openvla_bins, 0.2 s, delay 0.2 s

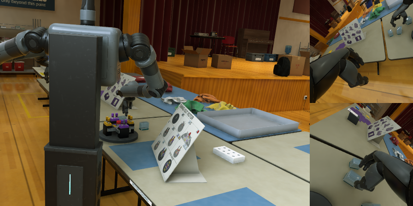R -196 66 1989, -9 97 22, -21 -23 95, 45, tips 16 16 123, 26 78 125, 6 78 124, -13 40 67. L -656 -142 1880, -7 97 22, -49 16 -86, 39, tips 17 -19 124, 26 -74 125, 6 -75 124, -13 -40 66. Base. Camera 1425, 8 -97 -23

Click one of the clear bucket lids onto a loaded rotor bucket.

128 128 128 128 128 128 119 128 128 128 128 128 128 128 128 128 128 128 128 128 128 128 128 128 128 104 128 128 128 128 128 128 128 128 128 128 128 128 128 128 128
